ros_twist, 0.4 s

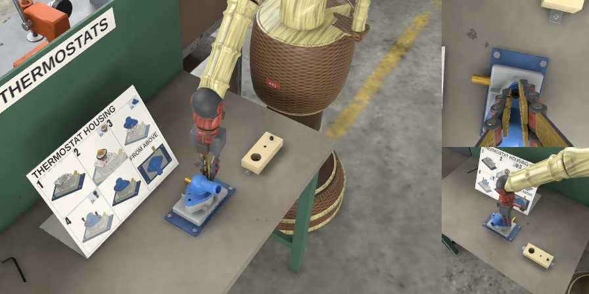R 736 112 99, 1 0 -100, -25 97 0, 10. Camera 1595 790 1405, -54 -40 -74, -59 81 -1

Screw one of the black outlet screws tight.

twist: {linear: {x: 0.000, y: -0.001, z: 0.000}, angular: {x: -0.02, y: 0.00, z: -1.06}}
gripper: {position: 0.025}
